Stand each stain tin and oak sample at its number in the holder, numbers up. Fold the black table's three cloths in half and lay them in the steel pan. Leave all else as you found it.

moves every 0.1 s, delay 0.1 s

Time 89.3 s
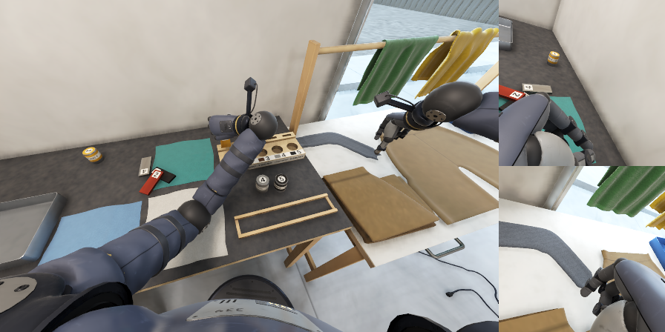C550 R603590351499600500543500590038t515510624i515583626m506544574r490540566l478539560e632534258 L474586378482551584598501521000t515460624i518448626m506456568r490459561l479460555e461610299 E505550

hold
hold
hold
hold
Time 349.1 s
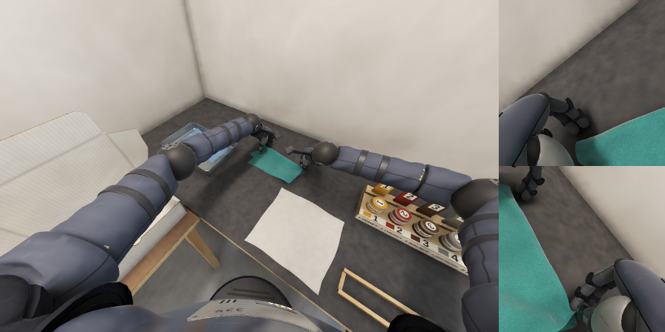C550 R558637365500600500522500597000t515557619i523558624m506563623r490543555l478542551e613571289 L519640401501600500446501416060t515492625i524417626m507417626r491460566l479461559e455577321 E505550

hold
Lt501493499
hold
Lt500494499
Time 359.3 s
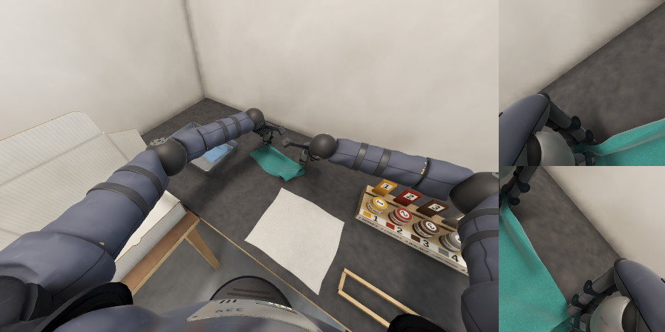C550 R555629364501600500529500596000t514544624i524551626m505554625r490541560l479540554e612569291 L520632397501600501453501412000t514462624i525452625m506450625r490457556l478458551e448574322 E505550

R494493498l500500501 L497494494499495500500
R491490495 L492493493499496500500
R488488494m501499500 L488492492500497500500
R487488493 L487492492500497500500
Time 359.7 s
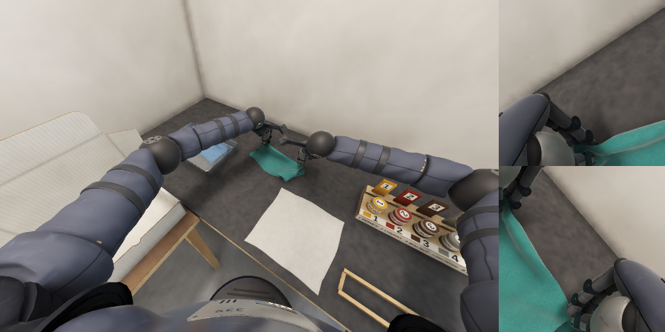C550 R551625362500600500529500596000t515544624i525551625m506554625r490541560l479540555e610567292 L517629395500600501459501409000t514462624i525452625m506450625r490457556l478458551e443573323 E505550

R488489493 L488492492499497500500
R488489494 L488492492499497500500
R488488494i498497499 L489492493500497501500
R488488493 L488492493500497501500
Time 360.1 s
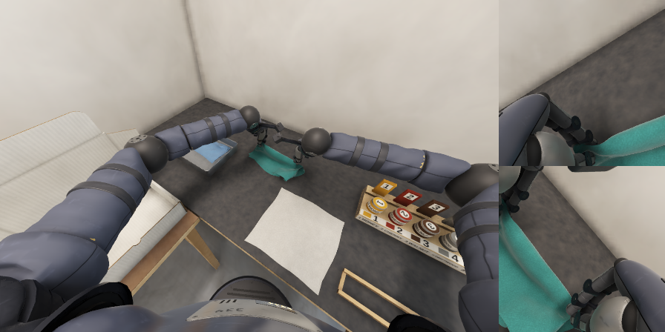C550 R546620359501600500529500596000t515544624i525551625m507554625r490541560l479540555e609566294 L512625391500600501463500407000t514462624i525452625m506450625r490457556l478458551e436572322 E505550

R488489493 L487492492500497500500
R488489493i499497499 L488492492500497500500
R488488495 L489491494499498500500
R490488497i500498499 L491490496499499500500e489491500
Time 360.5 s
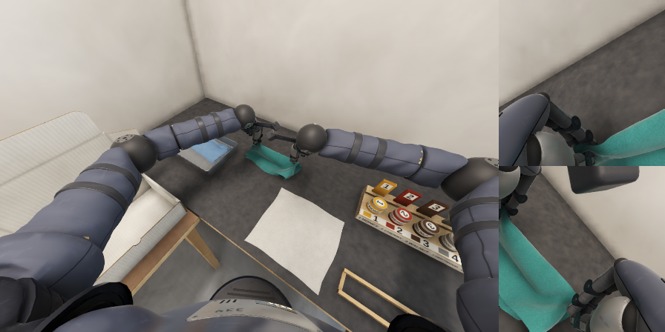C550 R541615357501600500529500596000t514544624i524551626m507554625r490541560l479540555e606564297 L507621388500600500467500406000t514462624i525452625m506450625r490457556l478458551e430571322 E505550

R492489498 L492490496
R492489498 L491490497
R492488498 L491490497
R492489498 L491489497
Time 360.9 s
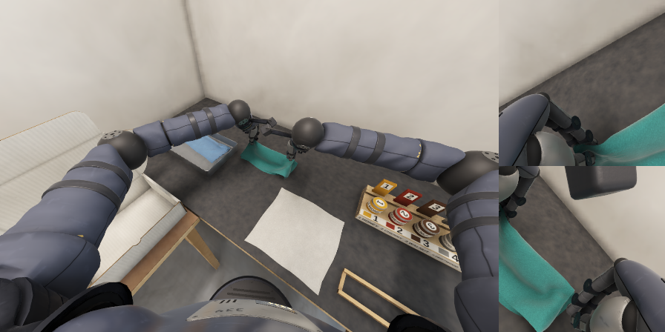C550 R537610356501600500529500596000t515544624i524551625m507554625r490541560l479540555e604562299 L503617387500600500467500406000t514462624i525452625m506450625r490457556l478458551e425568322 E505550

R494492498 L494492497
R497496499
hold
hold
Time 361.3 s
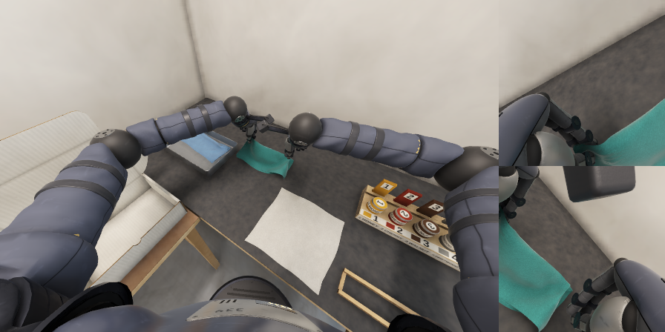C550 R535607355501600500529500596000t515544624i524551625m507554625r490541560l479540555e603561300 L501615386500600500467500406000t514462624i525452625m506450625r490457556l478458551e423567321 E505550

Ri499497499 L500500500
hold
hold
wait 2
R501503503500501500500 L499500501
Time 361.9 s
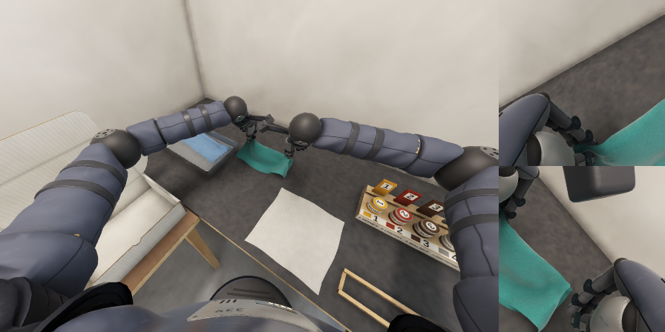C550 R535607355501600500529500596000t515544624i524551625m507554625r490541560l479540555e603561300 L501615386500600500467500406000t514462624i525452625m506450625r490457556l478458551e423567321 E505550

R502506507t501501500i499499500m499500500r500500502l500500501 L498500503
R503508511500502500500t501493500i501506500m500504500r499500503l500499502 L496500504
R504510515500503500500i500505500m500503500r499500504l501498503 L496500504
R504512517500503500500t500486500i501511500m500510500r500500502l501499503 L495500505
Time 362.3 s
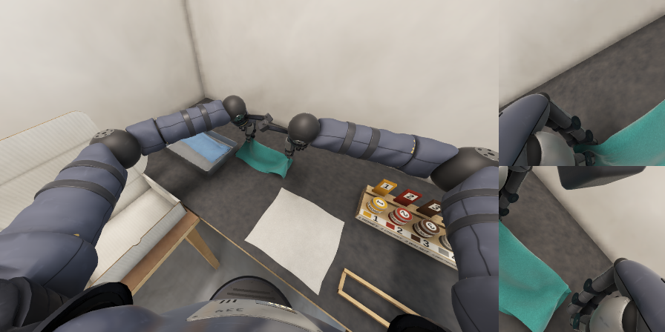C550 R537611360500600500532500595001t515540624i525555625m506556625r490541563l479539557e602562300 L500615388500600500467500406000t514462624i525452625m506450625r490457556l478458551e423567321 E505550

R504514517500502500500t500495500i499504500m500502500r500500502l500500502 L495500505
R505514518500503500500t500490500i499510500m500509500r500500502 L494500505
R505513518501503500500t500496500i499504500m500503500l500500501 L495500505
R504513518501503500500t500488500i500512500m500512500r500499501 L495500506
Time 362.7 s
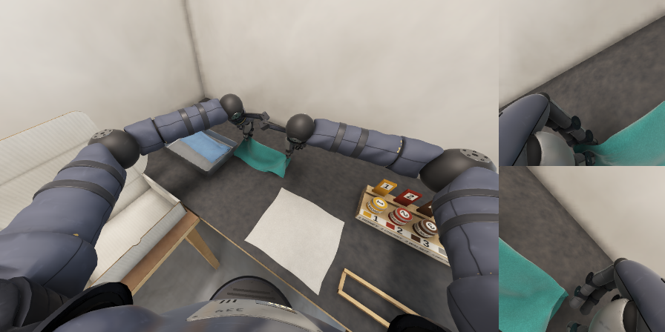C550 R539617368501600500536500593020t515530624i524564625m506564625r490541565l478539559e599565302 L497615390500600500467500406000t514462624i525452625m506450625r490457556l478458551e422567321 E505550

R504514518500503500500t500497500i500503500m500503500 L495500506
R504513517500503501500t500490500i500510500m500510500 L495500505
R504511515501503500500t500497500i500503500m500503500 L496500504
R503508512501502500500t500489500i500511500m500511500 L497499503
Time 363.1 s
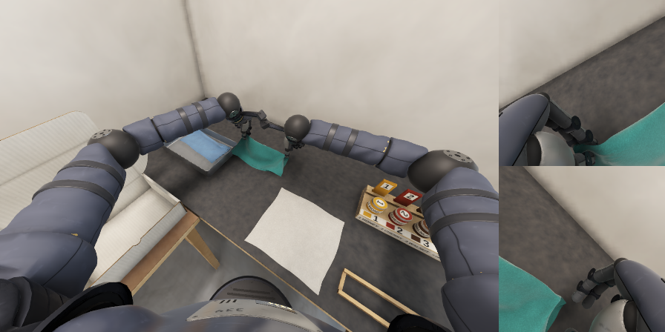C550 R541623376500600500540500592037t515521624i524573625m506573625r490540566l479539559e595567303 L495615392500600500467500406000t514462624i525452625m506450625r490457556l478458551e422567321 E505550

R502506508500501500500i500507500m500507500 L497499502
R501504504500501500500
hold
L500500500
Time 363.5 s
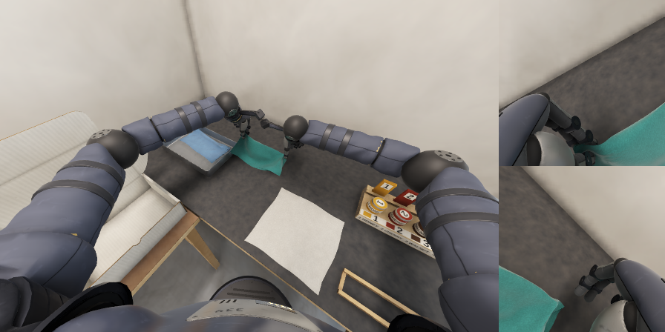C550 R541625378500600500541500591052t515513624i524580625m506580625r490540566l479539559e594568304 L495615393500600500467500406000t514462624i525452625m506450625r490457556l478458551e422567321 E505550

R501499500
hold
R499502503
R498504507501501500500t500502500i500499500
R497507510501502500500t500501500m500499500
